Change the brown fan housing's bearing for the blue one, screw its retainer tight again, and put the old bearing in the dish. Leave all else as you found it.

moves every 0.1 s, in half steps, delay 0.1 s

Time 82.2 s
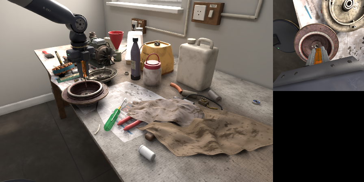C529 R441587440500600500584500554019e390477396

R502498496500618500500
R499498497500620500500
R499498497500618500500
R499498497500608500500
R499504497500568500500
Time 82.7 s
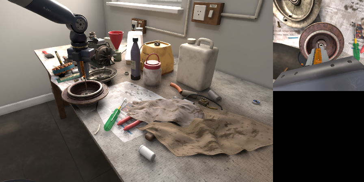C529 R441587440500600500587501450019e390477396

R499510497500516500500
R499506497500454500500
R498506499500406500500
R498506499500384500500
R498506499500380500500
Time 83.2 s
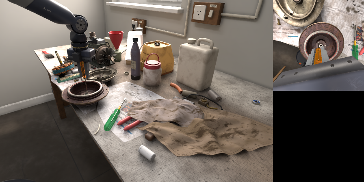C529 R441588440499600500600501495019e391477396

R498506499500380500500
R497506501501380498500
R497506501503380499500
R497506501502378501500
R498506499502378501500
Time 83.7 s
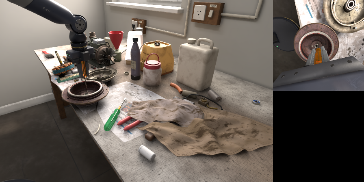C529 R441588440500600499548501588019e390477396

R496506498502380501500
R496506498502380501500
R496506498502378501500
R496506498502380501500
R496506498501380503500
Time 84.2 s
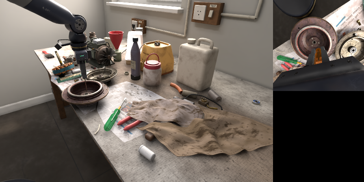C529 R441588439501600499442501581019e390477396

R496506498501380503500
R496506498501380503500
R496506498501378503500
R496506498501378503500
R496506498501380503500
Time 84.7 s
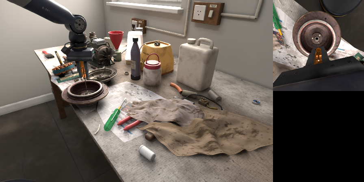C529 R441588439501600499402501482019e390477396

R496506498501380503500
R498506499500380504500
R498506499500380504500
R496506498499380502500
R496506498500378500500
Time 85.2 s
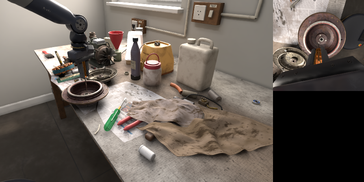C529 R442588439501600500472500404019e390477396

R496506498499380502500
R498506499499390502500
R496506498499428502500
hold
R497506496499494502500
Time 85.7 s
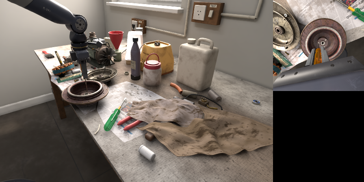C529 R442587440501600500546500411019e390477396

hold
hold
R497502496
R497496496499506502500
R495496496499548502500
R497496496500594500500
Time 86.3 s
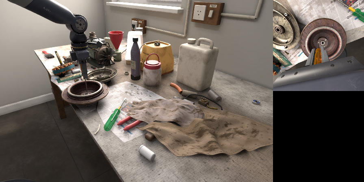C529 R441587439500600500544500410019e390477396

R499498497500614500500
R499498497500616500500
R497498496500616500500
R496498498500618500500
R496498498498618499500
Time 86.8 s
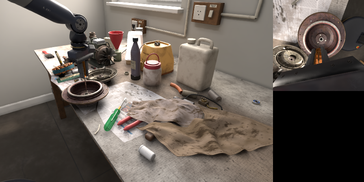C529 R441587439499600500448500415019e390477396

R496498498498618499500
R498498499500620500500
R498498499500620500500
R498498499500618500500
R497498501500618500500
